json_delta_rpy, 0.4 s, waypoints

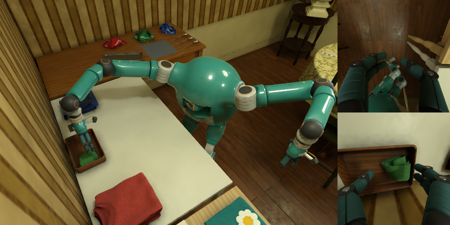R 629 -364 96, 9 16 -98, 48 86 18, 89, tips 0 -54 146, 12 52 147, -12 53 147. L 285 500 102, 0 -1 -100, 85 -52 1, 30, tips 0 24 146, 12 -23 146, -12 -23 147. Base. Camera 1003 306 958, -62 -35 -71, -49 87 -1

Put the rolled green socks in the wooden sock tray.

{"right": {"position": {"x": -48.2, "y": 40.9, "z": 33.6}, "rotation": {"roll": -4.4, "pitch": 2.9, "yaw": -0.2}, "thumb": {"thumb_x": 0.0, "thumb_y": 0.0, "thumb_z": -0.1}, "index": {"index_x": 0.0, "index_y": 0.3, "index_z": -0.1}, "middle": {"middle_x": 0.0, "middle_y": 0.4, "middle_z": 0.0}}, "left": {"position": {"x": 0.1, "y": 0.0, "z": 0.0}, "thumb": {"thumb_x": 0.0, "thumb_y": -0.6, "thumb_z": -0.6}, "index": {"index_x": 0.0, "index_y": -0.3, "index_z": 0.1}, "middle": {"middle_x": 0.0, "middle_y": -0.3, "middle_z": 0.1}}, "base": {"forward": -0.1, "left": -0.1, "turn_left": 0.0}}
